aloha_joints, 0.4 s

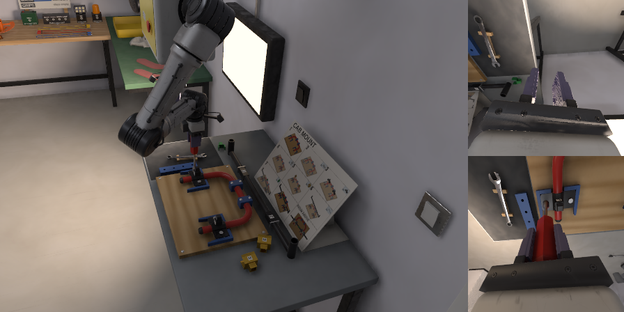R joints -37 8 -48 119 -22 -88 42, 52 -23 189, 0 0 -100, 6 -100 0, 29. L joints -29 69 -52 132 8 -60 58, 62 321 207, 0 -1 -100, 26 96 -1, 28. Torso joints 705. Base. Camera -266 -1189 993, 31 75 -58, 94 -35 6
[-0.511, 1.211, -0.902, 2.302, 0.145, -1.046, 1.011, 0.29, -0.646, 0.131, -0.837, 2.082, -0.387, -1.541, 0.727, 0.31, 0.705, 0.000, 0.000, 0.000]

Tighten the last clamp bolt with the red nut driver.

[-0.511, 1.210, -0.902, 2.302, 0.145, -1.046, 1.010, 0.29, -0.648, 0.135, -0.850, 2.121, -0.388, -1.574, 0.701, 0.00, 0.705, 0.000, 0.000, 0.000]
